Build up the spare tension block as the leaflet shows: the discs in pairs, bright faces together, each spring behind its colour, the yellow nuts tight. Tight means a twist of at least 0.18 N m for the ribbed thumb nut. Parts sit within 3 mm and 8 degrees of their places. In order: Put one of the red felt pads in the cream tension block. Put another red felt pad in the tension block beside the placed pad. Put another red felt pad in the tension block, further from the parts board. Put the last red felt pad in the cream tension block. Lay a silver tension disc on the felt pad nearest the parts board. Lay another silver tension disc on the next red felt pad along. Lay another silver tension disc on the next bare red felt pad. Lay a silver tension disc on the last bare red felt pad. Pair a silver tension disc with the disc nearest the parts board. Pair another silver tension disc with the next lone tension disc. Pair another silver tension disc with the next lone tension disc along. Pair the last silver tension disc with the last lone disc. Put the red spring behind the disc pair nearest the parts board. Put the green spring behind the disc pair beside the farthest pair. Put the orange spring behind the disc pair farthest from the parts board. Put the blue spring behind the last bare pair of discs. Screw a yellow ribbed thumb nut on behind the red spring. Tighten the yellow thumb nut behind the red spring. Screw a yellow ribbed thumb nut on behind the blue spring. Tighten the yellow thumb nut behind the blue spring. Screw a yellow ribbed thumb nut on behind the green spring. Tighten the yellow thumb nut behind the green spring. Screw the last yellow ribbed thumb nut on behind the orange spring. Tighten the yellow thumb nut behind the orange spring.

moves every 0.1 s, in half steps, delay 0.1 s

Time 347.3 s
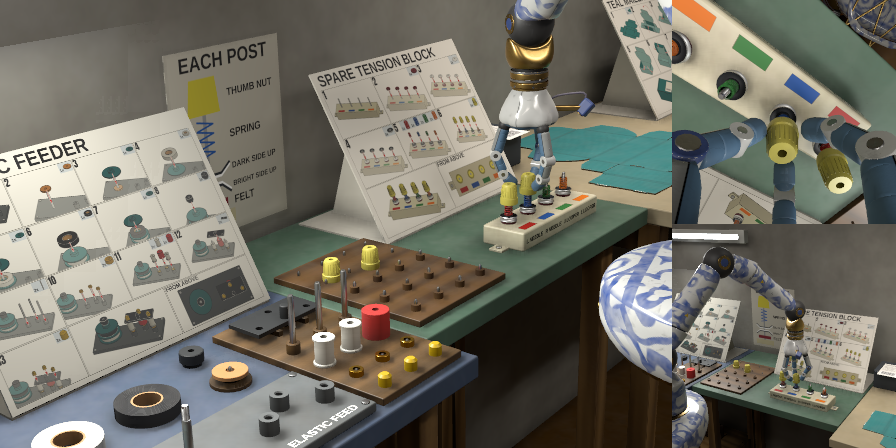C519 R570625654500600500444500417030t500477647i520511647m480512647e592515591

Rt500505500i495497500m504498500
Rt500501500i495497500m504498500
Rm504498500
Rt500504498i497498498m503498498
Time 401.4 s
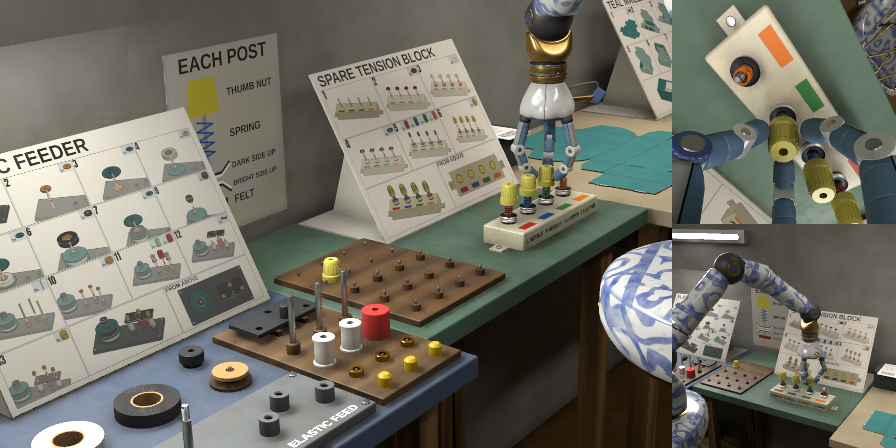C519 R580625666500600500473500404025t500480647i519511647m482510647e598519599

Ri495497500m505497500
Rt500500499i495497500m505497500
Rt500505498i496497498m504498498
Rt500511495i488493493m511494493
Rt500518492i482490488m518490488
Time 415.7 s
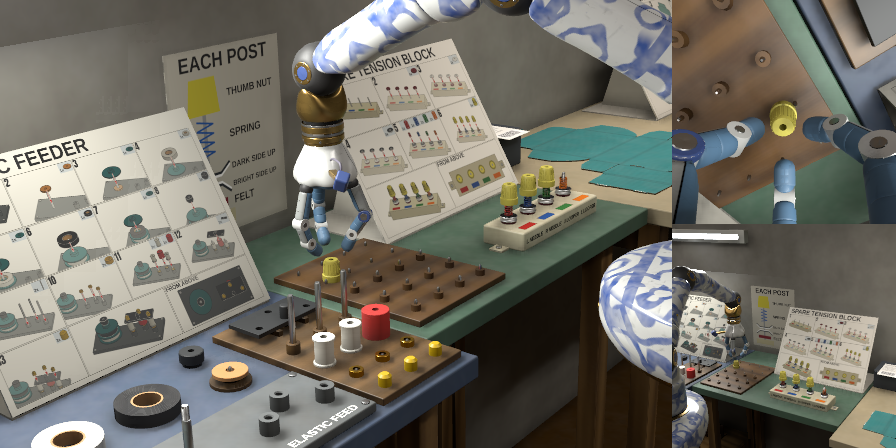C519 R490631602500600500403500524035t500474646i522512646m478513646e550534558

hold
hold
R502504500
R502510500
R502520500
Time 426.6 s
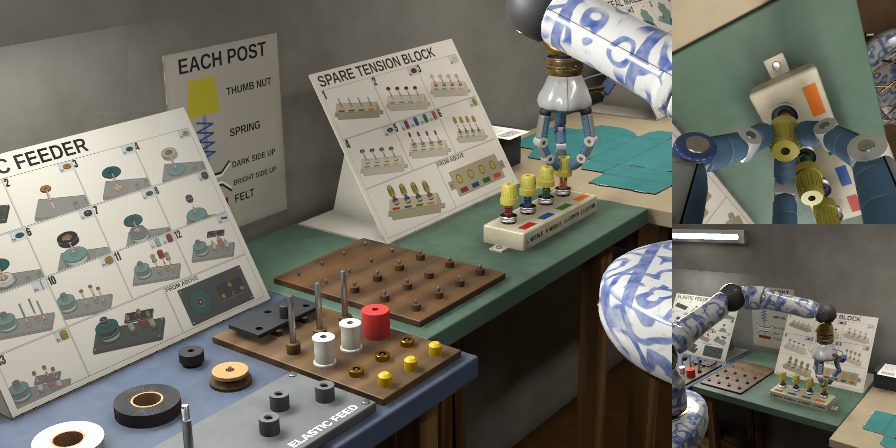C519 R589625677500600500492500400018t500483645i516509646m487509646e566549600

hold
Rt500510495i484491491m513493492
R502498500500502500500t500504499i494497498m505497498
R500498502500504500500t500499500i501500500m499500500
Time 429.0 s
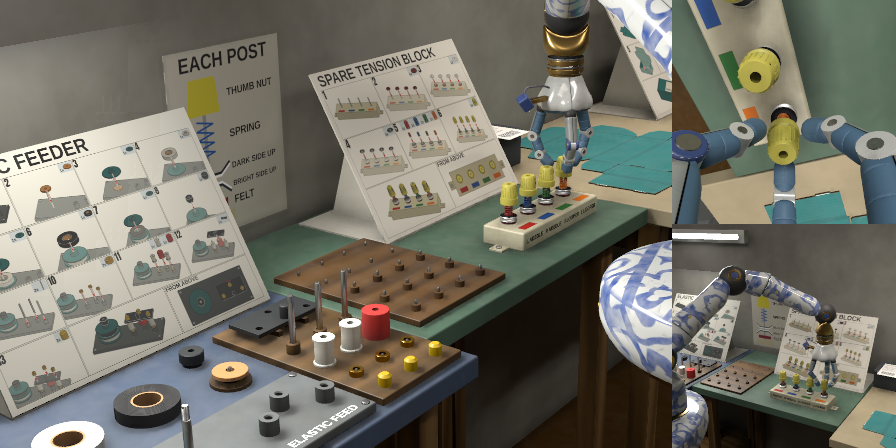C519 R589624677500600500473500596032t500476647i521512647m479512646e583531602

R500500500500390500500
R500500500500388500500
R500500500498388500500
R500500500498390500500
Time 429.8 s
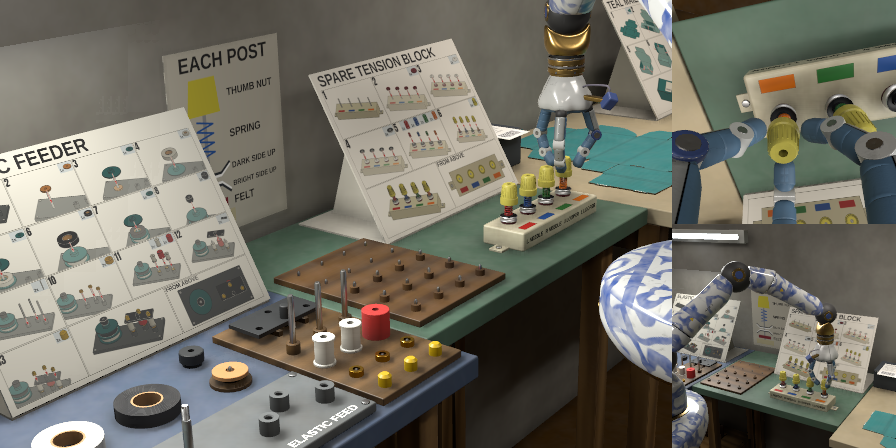C519 R589625677500600500407500463032t500476647i520512647m479512646e594526604

R500500500500390500500
R502500500500398500500
R500500500498436500500
R500498500500476500500
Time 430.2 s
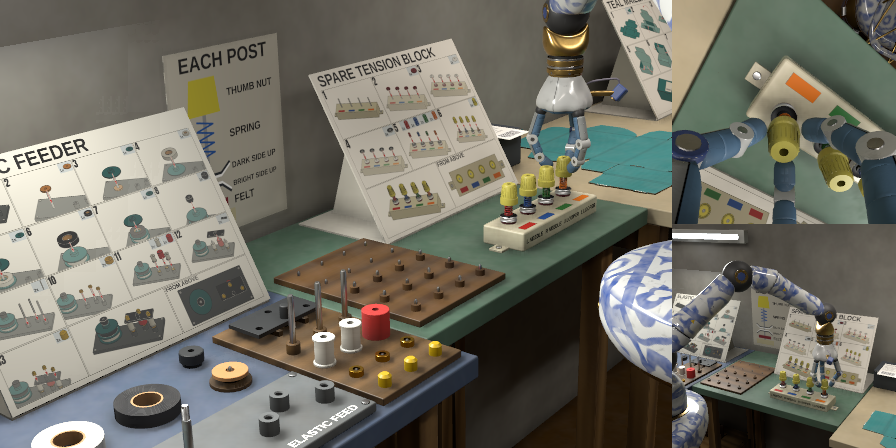C519 R589624677500600500452500413032t500476647i521512647m479512646e600525605

hold
hold
Rt500503500i497498500m502499500
Rt500506500i495497500m504497500
hold
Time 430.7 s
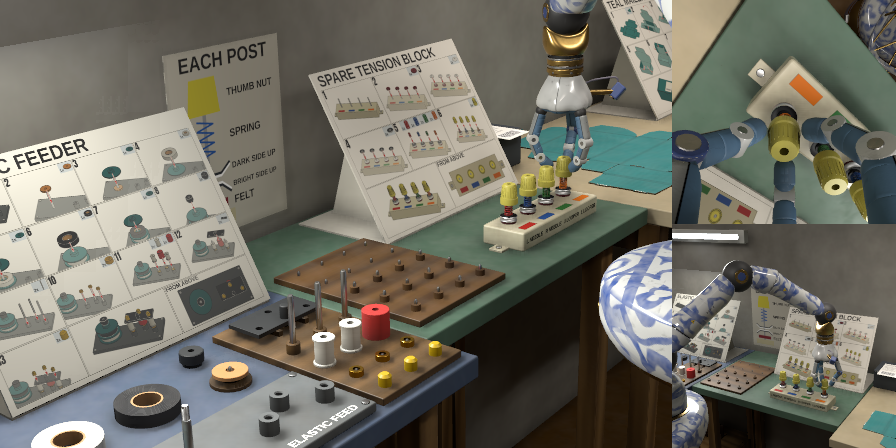C519 R589624677500600500453501412030t500477647i520512647m480512646e600525605

Rt500506500i495497500m504497500
Rt500501499i499499499m504498500
Rt500500499m504498500
Rm504498500
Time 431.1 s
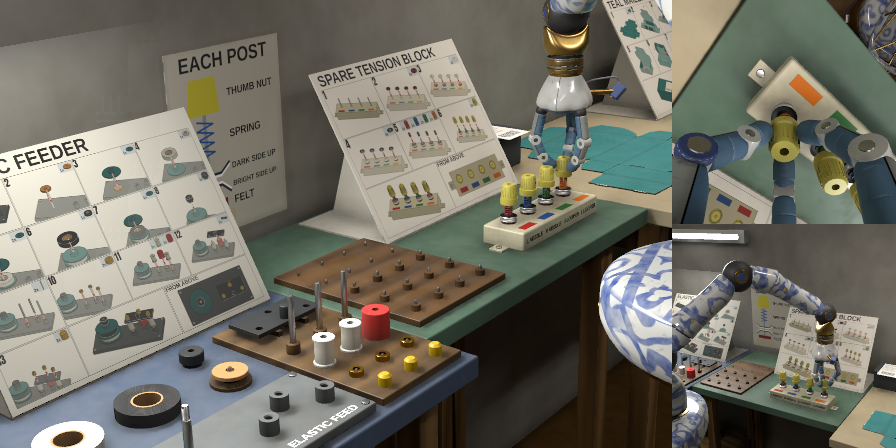C519 R589624677500600500453501412022t500480647i518510647m485509647e600525605

Rt500504499i496497498m503498499
Rt500510497i488493495m509495495
Rt500513495i484491492m513492492
R500500500500508500500
R500500500500546500500
R500500500500588500500
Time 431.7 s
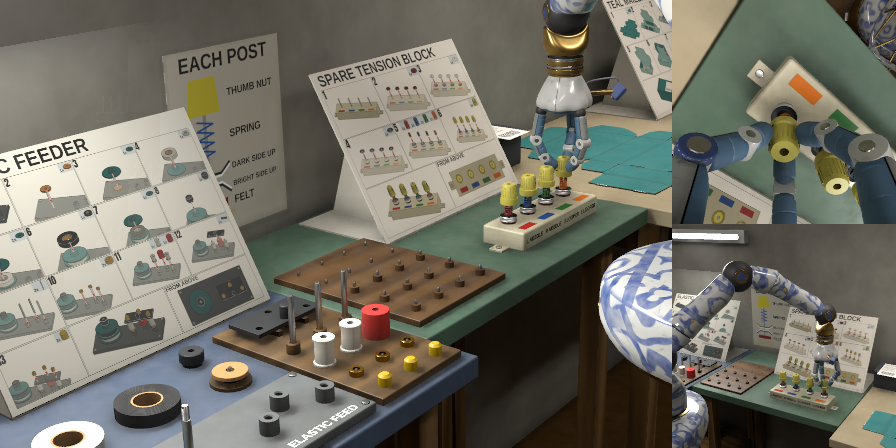C519 R589624677500600500440500420019t500482647i516509646m487509646e599525605

R500500498500606500500t500512494i485491492m513491492e470506495
R500500498500612500500t500514493i483490490m515490490
R500500498500610500500t500515492i481489489m517489489
R500498498500610500500t500516492
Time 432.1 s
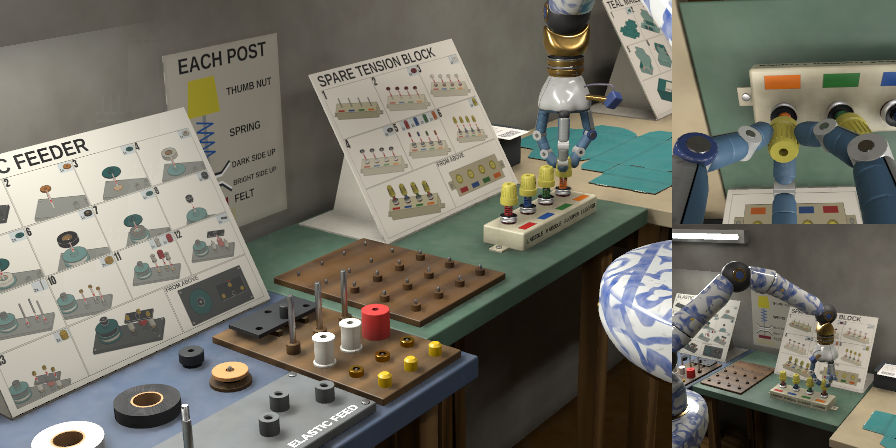C519 R589625677500600500401500489018t500482646i515509646m487508646e593527604

R500498498500610498500m517488489
R500498498500610498500e466512494
R500498496500610500500
R498498496500612500500
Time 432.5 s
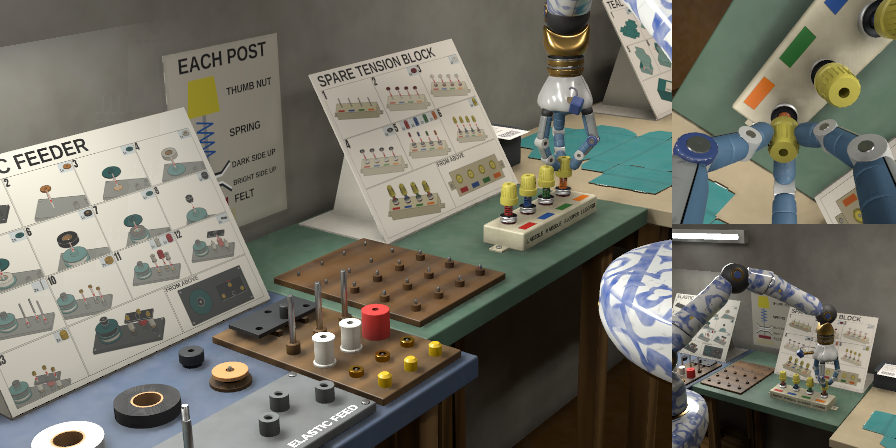C519 R589625677500600500425500566018t500483646i515509646m487508646e587529602

R498498496500610500500
R498498498500608500500
R498498498500610500500e471518493
R496498498500612498500
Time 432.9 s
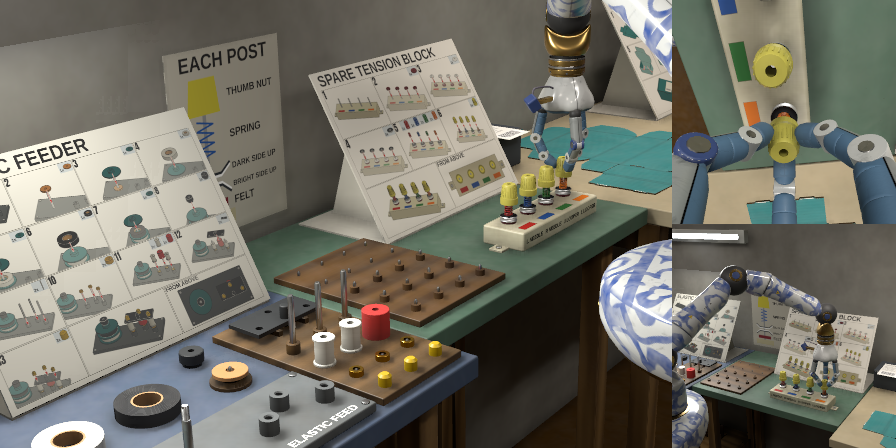C519 R589625677500600500499500600018t500483646i515510646m486508646e581532602

R496498498500610498500
R496498498502610500500
R496498498502610500500i483487489m518487488
R496498500500610500500
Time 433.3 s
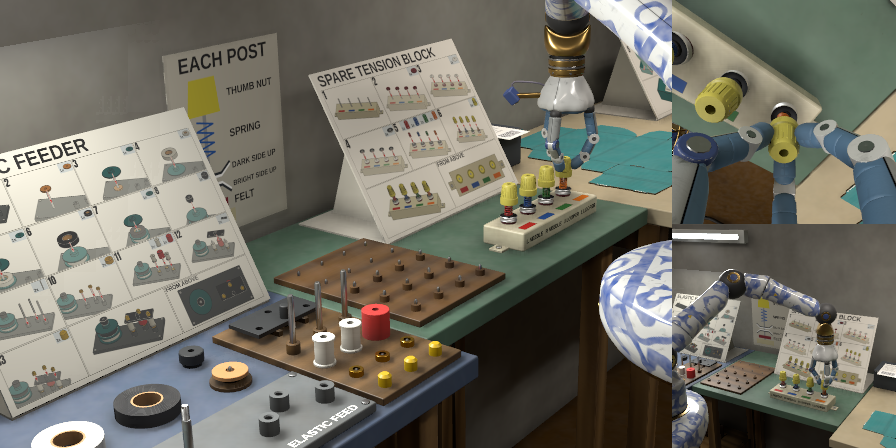C519 R589625677500600500574500567018t500483646i515510646m486509646e576536601

R496498500500608500500e476524497
R496498500502610500500
R496498502502612500500
R496498502500612500500
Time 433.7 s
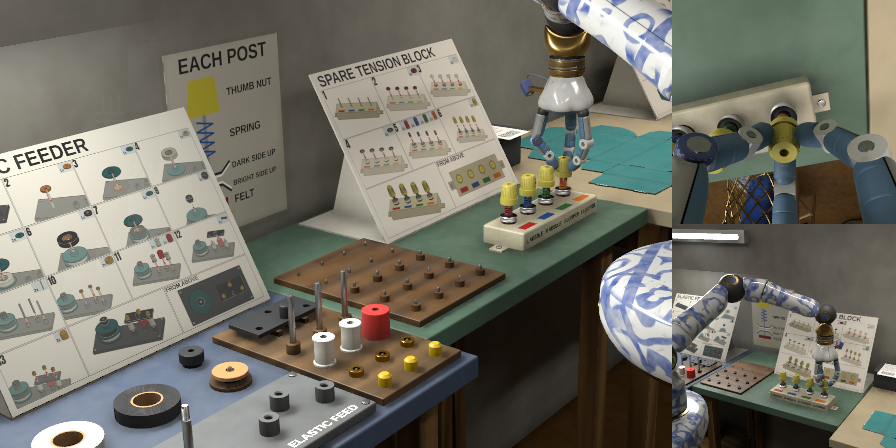C519 R589625677500600500600500502018t500483646i515509646m487509646e573540600

R496498502500610500500e480524498
R498498502500610500500
R498498502500610498500
R498498502500610498500
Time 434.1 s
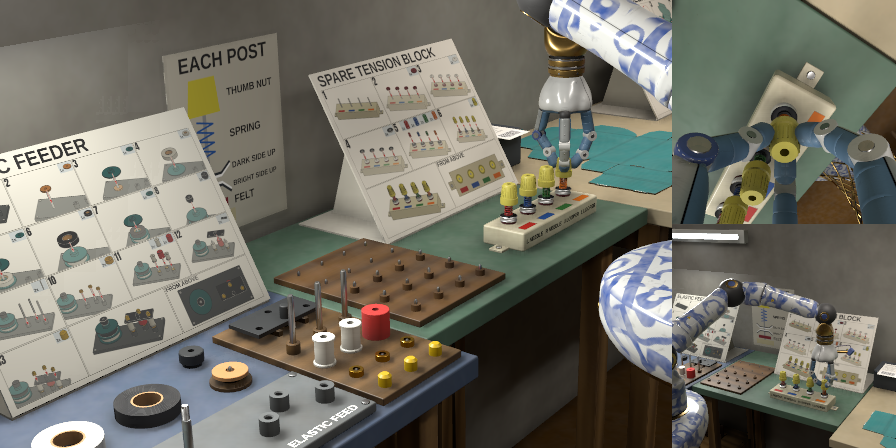C519 R589625676500600500561500420018t500483646i515509646m487509646e568545600

R498496502502612500500e486522500
R500498502502602500500
R500498502500564500500
Ri481488489m516485488
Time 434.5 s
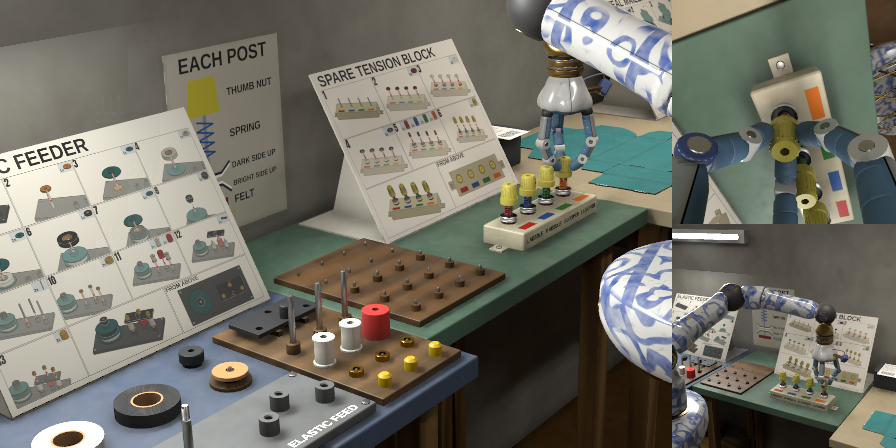C519 R589625677500600500496500400018t500483646i516509646m488509646e566549600

hold
hold
R500496502500502500500t500508496i490494495m509492494
R500496502500504500500t500501500i500499500m501500500
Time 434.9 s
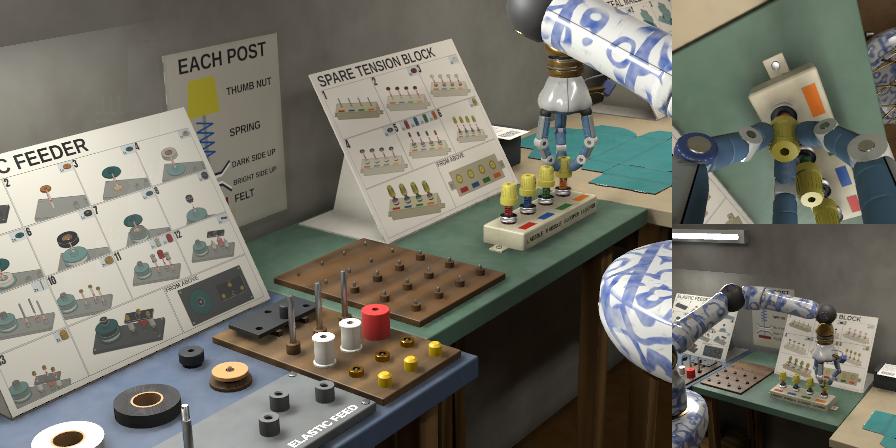C519 R589625677500600500493500400018t500483646i516509646m487509646e566549600

R500496502500498500500t500499500i501500500m499501500
R500496502500484500500t500498500i501500500m499501500
R500498500500446500500t500498499i501500499m498500499
R500500500500408500500t500497500i501500499m498500500e506486499
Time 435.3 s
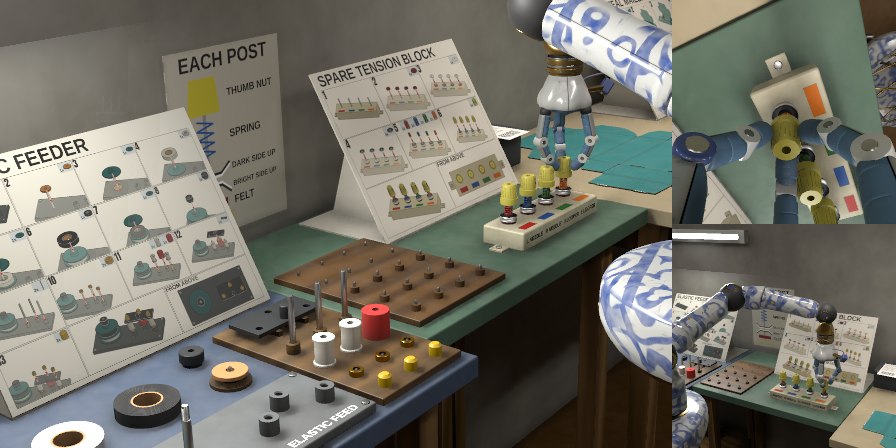C519 R589625677500600500510500401023t500481646i519511647m485510646e567548600

R500500500500392500500t500496500i503501499m494502500
R500500500500388500500i503502500
R502500498500390500500t500497500e514478500
R500498498500390502500i500501500
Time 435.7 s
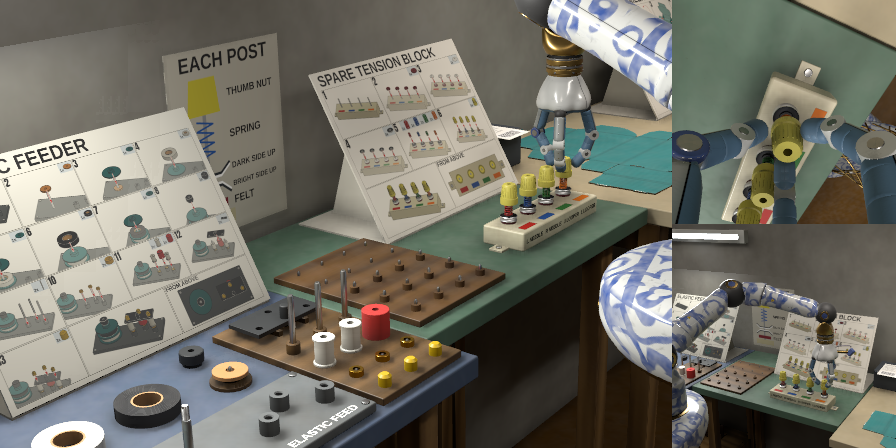C519 R589625677500600500580500440031t500477646i521512646m480512646e569544600

R500498500498390502500m499500500e516482502
R500498500500390500500
R500500500500388500500
R500500498500390500500
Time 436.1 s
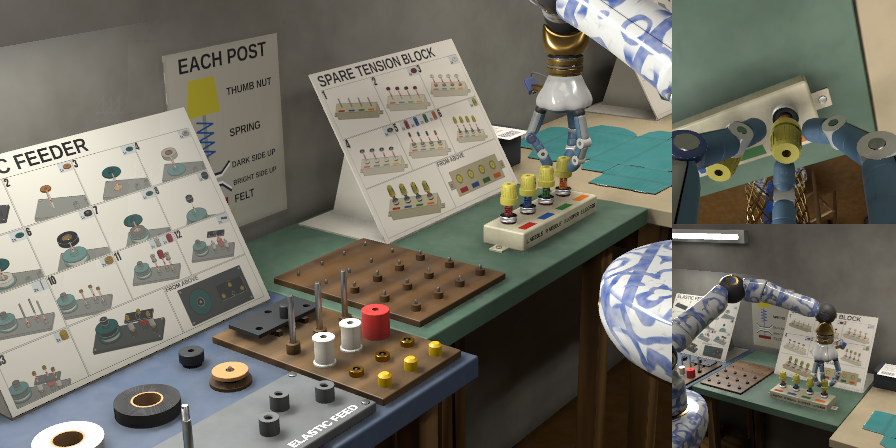C519 R589625677500600500598500519032t500476646i521513646m479512646e573539600

R500500498498388500500e518484502
R500500500498388500500
R500500500500390502500
R502500500500392502500
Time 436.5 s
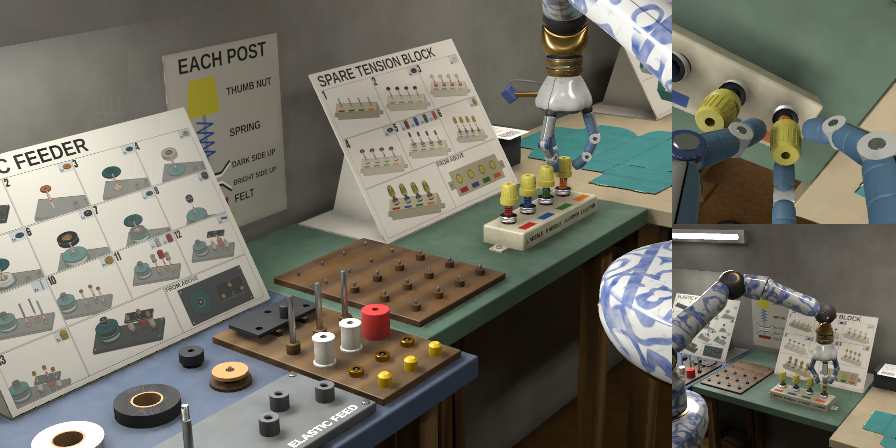C519 R589625677500600500551500586032t500476646i521513646m479512646e578535601

R500498500500390500500e520484502
R500498500498388500500
R500500498498390500500
R502500500500390502500
